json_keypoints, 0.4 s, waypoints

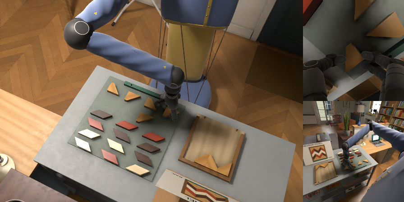R 593 -61 30, 1 0 -100, -86 -51 -1, 36, tips 0 -30 158, 15 29 160, -15 28 160. Camera 1303 -52 1411, -48 -7 -88, -18 98 2
{"arm": {"points": [592.1, -60.6, 150.4, 617.4, -46.3, 30.6, 569.0, -74.8, 30.2], "thumb": [0.0, -30.1, 158.3], "index": [15.2, 28.7, 159.8], "middle": [-15.2, 28.4, 159.8]}}

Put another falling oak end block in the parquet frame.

{"arm": {"points": [616.0, -47.0, 185.9, 633.0, -32.9, 66.2, 601.4, -59.6, 65.7], "thumb": [0.0, -26.1, 156.6], "index": [15.2, 23.8, 158.0], "middle": [-15.2, 24.0, 158.5]}}
